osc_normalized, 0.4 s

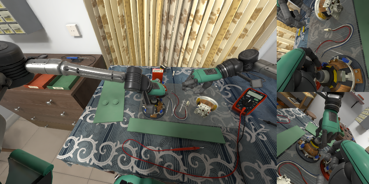R 543 -75 106, -9 33 -94, -26 90 34, 22, tips 17 21 106, 17 73 108, 6 44 74, -10 40 66, -22 39 59. L 486 76 70, 18 19 -97, -62 78 4, 31, tips 16 -16 107, 16 -78 108, 6 -44 70, -10 -42 62, -21 -39 56. Base. Head 18 36. Camera 172 27 474, 63 25 -73, 30 -95 -6

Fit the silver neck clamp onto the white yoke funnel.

[0.000, 0.000, 0.000, 0.000, 0.000, 0.000, 0.54, 0.000, 0.000, 0.000, 0.000, 0.000, 0.000, 0.000, 0.000, 0.000, 0.000, 0.000, 0.000, 0.000, 0.000, 0.000, -0.001, 0.000, 0.124, 0.000, 0.000, 0.000, 0.36, 0.000, 0.000, 0.000, 0.000, 0.000, 0.000, 0.000, 0.003, 0.010, 0.001, 0.001, 0.010, -0.003, 0.001, 0.014, 0.000, 0.000, 0.000, 0.000, 0.000]
